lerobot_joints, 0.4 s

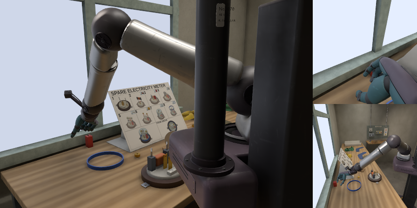R joints -69 66 -38 82 19 -4 75, 586 464 112, 23 54 -81, 95 -31 6, 24, tips 15 19 124, 15 73 125, 6 43 74, -10 41 66, -22 39 59. Torso joints 733. Base. Camera -419 322 439, 96 -20 -21, -21 -98 -2
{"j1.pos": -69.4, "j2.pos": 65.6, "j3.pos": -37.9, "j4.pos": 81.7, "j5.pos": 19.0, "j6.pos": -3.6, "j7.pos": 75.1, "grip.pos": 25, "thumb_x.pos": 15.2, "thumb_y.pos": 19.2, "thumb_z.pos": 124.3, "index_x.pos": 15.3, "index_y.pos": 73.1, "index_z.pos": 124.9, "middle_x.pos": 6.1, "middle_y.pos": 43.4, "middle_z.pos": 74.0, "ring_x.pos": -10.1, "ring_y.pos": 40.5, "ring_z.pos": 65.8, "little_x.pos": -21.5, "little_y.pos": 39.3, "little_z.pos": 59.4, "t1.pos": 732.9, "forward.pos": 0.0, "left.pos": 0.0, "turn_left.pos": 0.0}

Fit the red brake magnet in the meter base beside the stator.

{"j1.pos": -73.1, "j2.pos": 88.1, "j3.pos": -68.3, "j4.pos": 55.1, "j5.pos": 27.6, "j6.pos": 38.3, "j7.pos": 107.2, "grip.pos": 27, "thumb_x.pos": 15.2, "thumb_y.pos": 18.2, "thumb_z.pos": 124.3, "index_x.pos": 15.3, "index_y.pos": 75.1, "index_z.pos": 124.9, "middle_x.pos": 6.2, "middle_y.pos": 43.3, "middle_z.pos": 74.1, "ring_x.pos": -10.2, "ring_y.pos": 39.5, "ring_z.pos": 66.2, "little_x.pos": -21.4, "little_y.pos": 39.3, "little_z.pos": 59.7, "t1.pos": 733.4, "forward.pos": -0.1, "left.pos": -0.1, "turn_left.pos": 0.0}
